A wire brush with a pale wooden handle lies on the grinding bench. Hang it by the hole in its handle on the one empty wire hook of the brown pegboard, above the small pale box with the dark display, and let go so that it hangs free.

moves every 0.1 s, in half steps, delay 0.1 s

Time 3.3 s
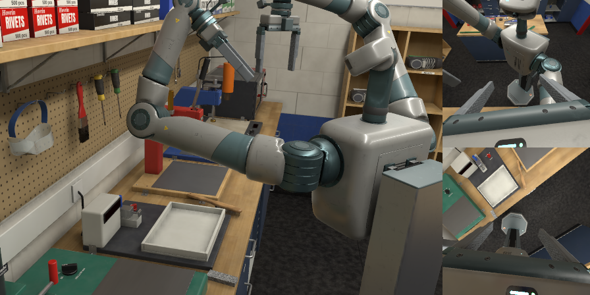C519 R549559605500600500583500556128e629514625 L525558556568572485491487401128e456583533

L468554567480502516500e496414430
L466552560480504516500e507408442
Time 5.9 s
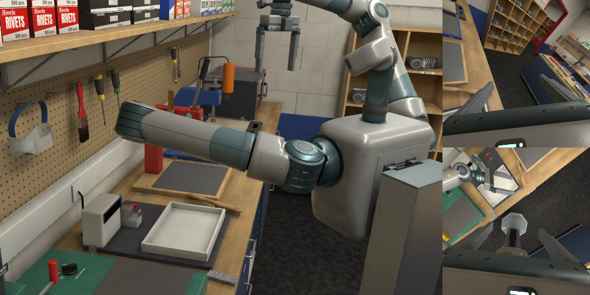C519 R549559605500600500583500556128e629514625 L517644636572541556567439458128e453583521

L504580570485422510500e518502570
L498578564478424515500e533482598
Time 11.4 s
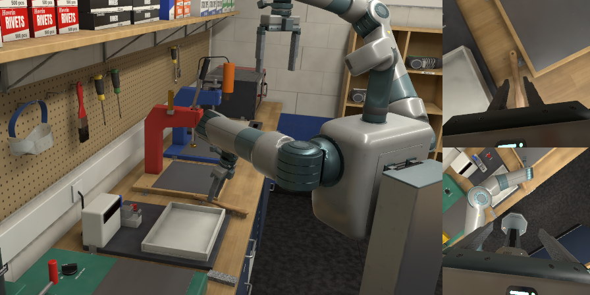C519 R550559605500600500583500556128e629514625 L504711672473595515549500587039e502605590

L513522491
L508516494500500500500
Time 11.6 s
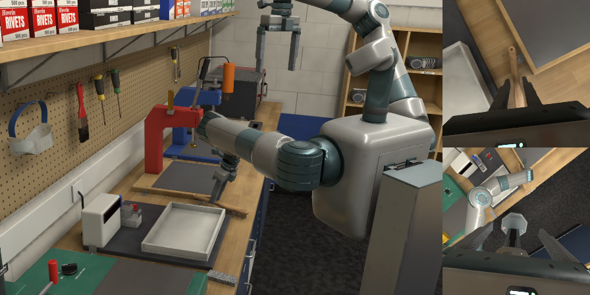C519 R550559605500600500583500556128e629514625 L506714671473595515550500587034e502607590

L504508495
hold
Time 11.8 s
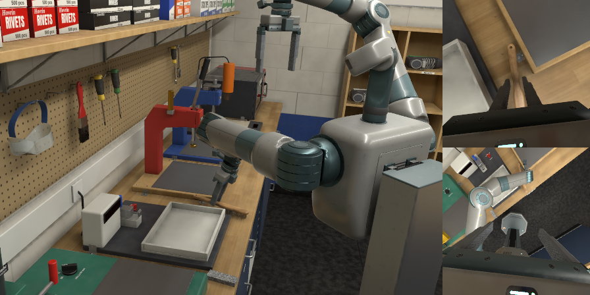C519 R550559605500600500583500556128e629514625 L507715671473595515549500587034e503607590

hold
L501498497500500500466
hold
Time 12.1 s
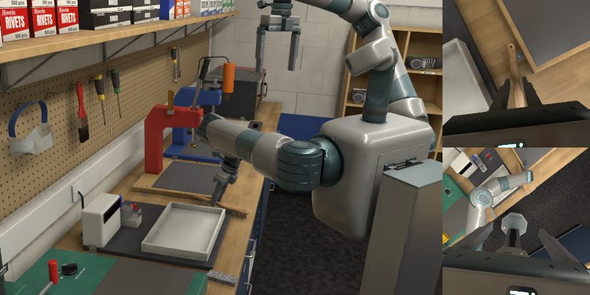C519 R550559605500600500583500556128e629514625 L507715671473595515549500587034e503608590

hold
hold
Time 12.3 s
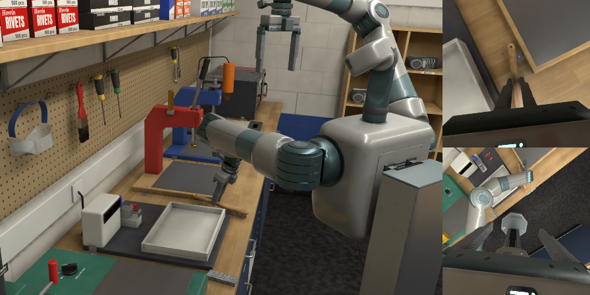C519 R550559605500600500583500556128e629514625 L507715671473595515549500587019e503608590

hold
L501490497
L501478497
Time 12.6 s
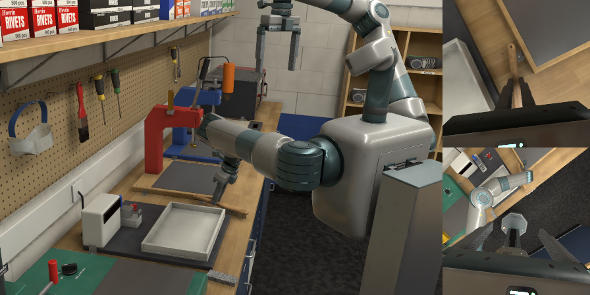C519 R550559605500600500583500556128e629514625 L507715671473595515549500587019e503608590

L501458497
L501442497
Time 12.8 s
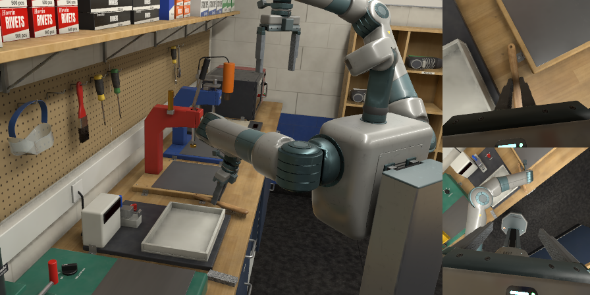C519 R550559605500600500583500556128e629514625 L506713671473595515549500587019e502607590

L502428496
L503424498
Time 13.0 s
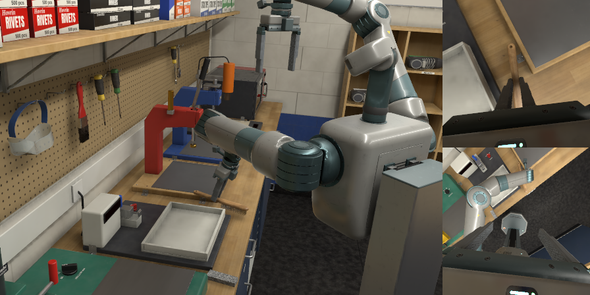C519 R550559605500600500583500556128e629514625 L506707671473595515549500587019e501602589

L501432497
L501446497
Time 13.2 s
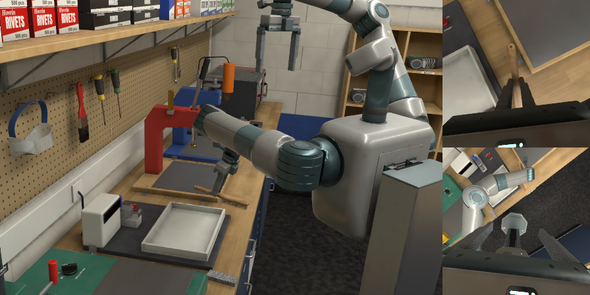C519 R550559605500600500583500556128e629514625 L507703671473595515549500587019e500600589

L501466497
hold
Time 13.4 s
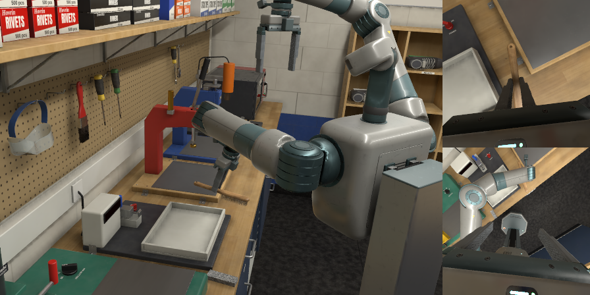C519 R550559605500600500583500556128e629514625 L506698671473595515549500587019e499596588

hold
hold
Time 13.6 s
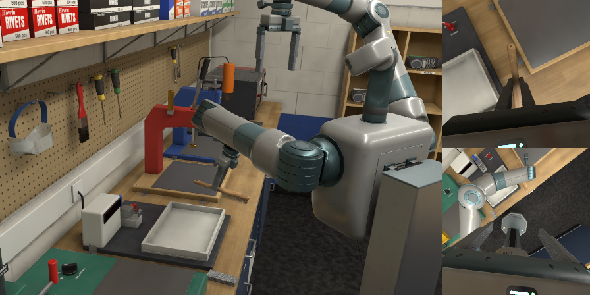C519 R549559605500600500583500556128e629514625 L506697671473595515549500587019e499596588

hold
L499486496
L494472492501500502500
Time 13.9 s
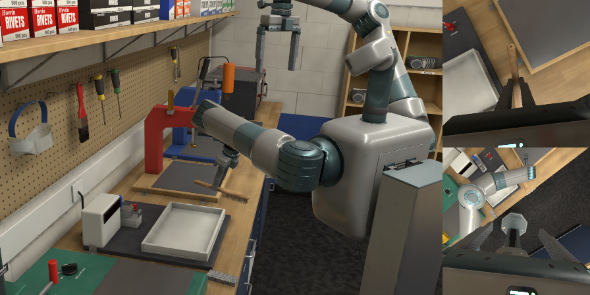C519 R550559605500600500583500556128e629514625 L506697671473595515549500587019e499596588

L485448486502498503500
L476428475502496506500e480444482
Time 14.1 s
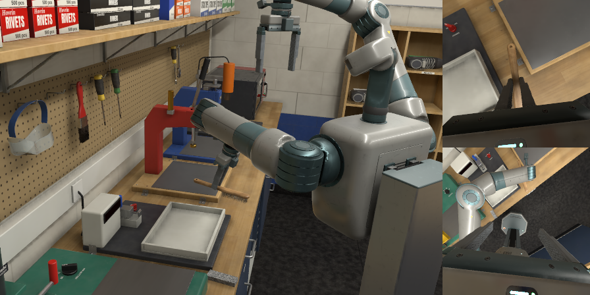C519 R550559605500600500583500556128e629514625 L506694670472595516549500587019e497593587

L464404464503494508500e471424471
L452390450503494512500e463412460
